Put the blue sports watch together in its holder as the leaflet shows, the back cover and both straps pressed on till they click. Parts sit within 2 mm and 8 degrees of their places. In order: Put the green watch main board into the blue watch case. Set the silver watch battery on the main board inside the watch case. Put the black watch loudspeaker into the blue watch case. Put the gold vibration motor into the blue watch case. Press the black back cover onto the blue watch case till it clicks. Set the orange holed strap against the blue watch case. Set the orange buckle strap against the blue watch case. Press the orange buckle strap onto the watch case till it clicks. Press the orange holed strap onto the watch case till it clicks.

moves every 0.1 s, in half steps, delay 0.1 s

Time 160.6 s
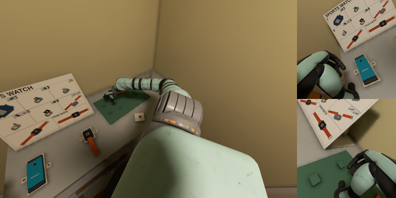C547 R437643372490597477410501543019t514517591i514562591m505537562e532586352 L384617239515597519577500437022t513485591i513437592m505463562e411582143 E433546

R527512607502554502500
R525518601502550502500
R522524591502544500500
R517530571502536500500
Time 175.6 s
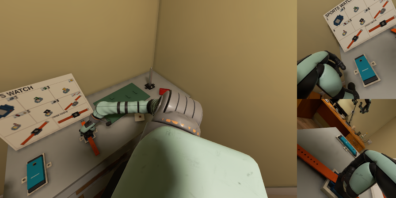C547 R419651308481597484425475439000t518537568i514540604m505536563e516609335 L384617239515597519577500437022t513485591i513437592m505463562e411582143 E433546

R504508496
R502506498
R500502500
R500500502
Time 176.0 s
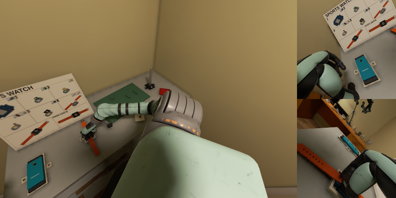C547 R420653307481597483425475439000t518537568i514541604m505536563e517611333 L384617239515597519577500437022t513485591i513437592m505463562e411582143 E433546

R500500502
R500502502i499503501
R500502502
R500506502
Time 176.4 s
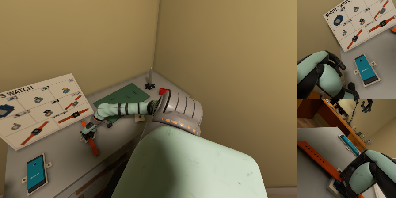C547 R420653308481597483425474439000t518537568i514541605m505536563e516611333 L384617239515597519577500437022t513485591i513437592m505463562e411582143 E433546

R500510502
R500516500i500502501
R500520500
R502522500i500501500
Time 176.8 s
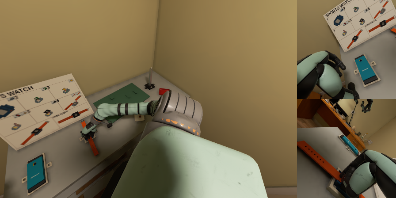C547 R419654308480596483425474439000t518537568i515540605m505536563e515611334 L383617239515597519577500437022t513485591i513437592m505463562e410582144 E433546

R502524502i500499500
R502524500
Ri499500500
R504524500i500499500
Ri500501500
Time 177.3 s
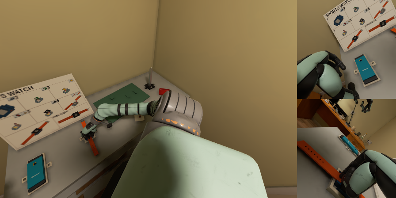C547 R419654308480596483425473439000t518537568i515539604m505536563e515611334 L383617239515597519577500437022t513485591i513437592m505463562e410582144 E433546

R504522500
R504512500i500500499
R504502498
R504492498
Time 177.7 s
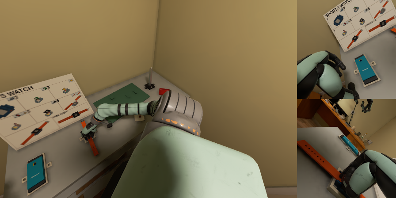C547 R419654308480596483425474439000t518537568i515539604m505536563e516611333 L383617239515597519577500437022t513485591i513437592m505463562e410582144 E433546

R506484498
R506478498i500502501
R504476498e500498500
Ri500501501
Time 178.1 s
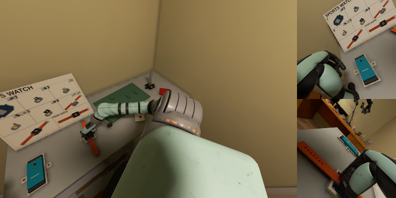C547 R420651307481597483425475439000t518537568i515538604m505536563e517610334 L384617239515597519577500437022t513485591i513437592m505463562e411582143 E433546

R500494498i500501500
hold
hold
hold
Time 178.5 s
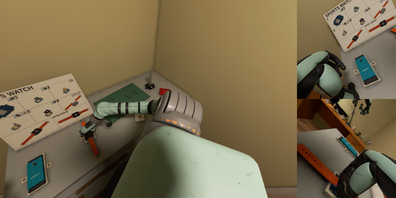C547 R420650307481597483425475439000t518537568i515539604m505536563e517610334 L384617239515597519577500437022t513485591i513437592m505463562e411582143 E433546

hold
R504488498
R504476498
R508462494
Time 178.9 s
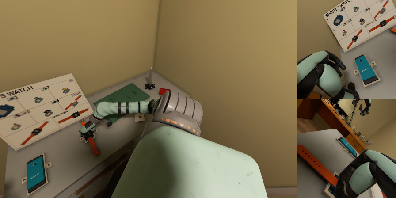C547 R420648307481597483425475439000t518537568i515540604m505536563e517610334 L384617239515597519577500437022t513485591i513437592m505463562e411582143 E433546

R513448487
R519436481
R523430477
R525434475
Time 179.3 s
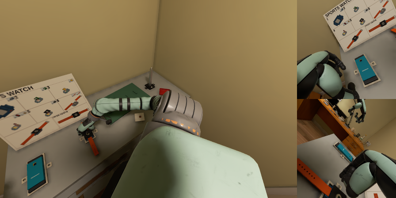C547 R424637304481597484425475439000t518537568i515540604m505536563e519606338 L384617239515597519577500437022t513485591i513437592m505463562e411582143 E433546

R523442477
R519454481
R515466483
R511478487
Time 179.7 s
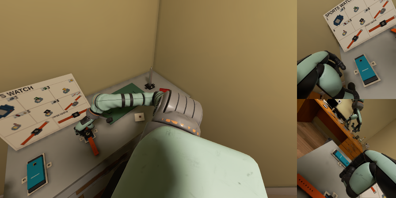C547 R428626300481597484425475439000t518537568i515540604m505536563e521601343 L384617239515597519577500437022t513485591i513437592m505463562e411582143 E433546

R508488494e502504498
hold
R502498498
hold
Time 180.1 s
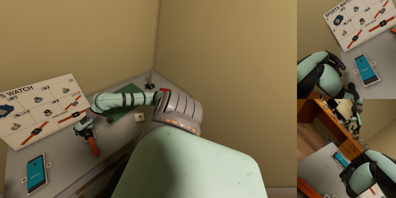C547 R429624299481597483425475439000t518537568i515540604m505536563e522601343 L384617239515597519577500437022t513485591i513437592m505463562e411582143 E433546

hold
Ri500499500
Rt500500506i499506502m500500503
Rt498493524i499522504m499504518
Rt496473535i501536502m498524536
Rt496457528i501536499m499544537
Rt497461513i501529496m500544523
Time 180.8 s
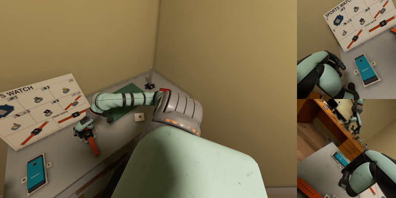C547 R429624299481597483425475439008t516530591i514560608m504541583e522601343 L384617239515597519577500437022t513485591i513437592m505463562e411582143 E433546

Rt499476500i502516496m500527506
Rt499489498i503507498m500515500
hold
hold
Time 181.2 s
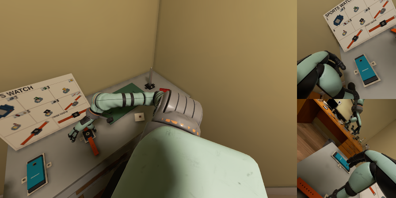C547 R429624299481597483425475439080t513491604i517588604m504585606e522601343 L384617239515597519577500437022t513485591i513437592m505463562e411582143 E433546

hold
Rm500501500
hold
hold
